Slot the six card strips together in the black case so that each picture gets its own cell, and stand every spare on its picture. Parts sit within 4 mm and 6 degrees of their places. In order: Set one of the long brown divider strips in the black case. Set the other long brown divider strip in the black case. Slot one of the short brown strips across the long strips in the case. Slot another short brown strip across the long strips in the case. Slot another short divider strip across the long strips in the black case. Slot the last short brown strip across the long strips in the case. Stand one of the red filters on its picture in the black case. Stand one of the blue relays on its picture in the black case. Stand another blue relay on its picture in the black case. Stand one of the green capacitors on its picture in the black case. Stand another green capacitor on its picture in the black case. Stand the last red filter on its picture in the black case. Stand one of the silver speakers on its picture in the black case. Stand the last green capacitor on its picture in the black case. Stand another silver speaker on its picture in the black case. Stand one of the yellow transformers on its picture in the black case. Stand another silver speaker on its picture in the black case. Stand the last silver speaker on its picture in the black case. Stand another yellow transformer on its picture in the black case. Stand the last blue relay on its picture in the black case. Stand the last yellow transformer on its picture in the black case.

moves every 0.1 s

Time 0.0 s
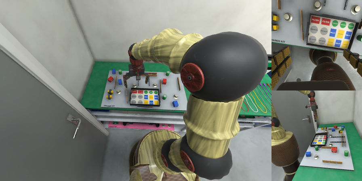C557 R503654360501600500599499516132e536530276

R501498499
B502505500
B505517500
B510532500
B514543501
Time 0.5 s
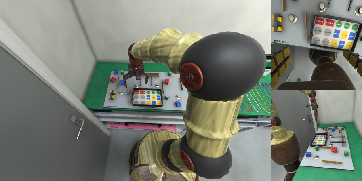C557 R502654360500600500599500516132e536530276

B517550501
R499499499 B516549501
B514542501
B510530501
B505514500
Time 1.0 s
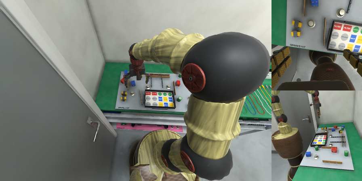C557 R505654359501600499599499516132e540529275

hold
hold
hold
hold
hold
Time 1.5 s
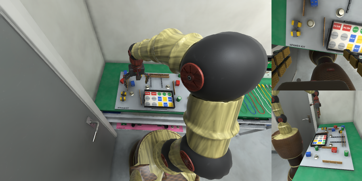C557 R503654360501600499599499516132e536530276

hold
hold
hold
R504499502500498500460
R507501507500496500460
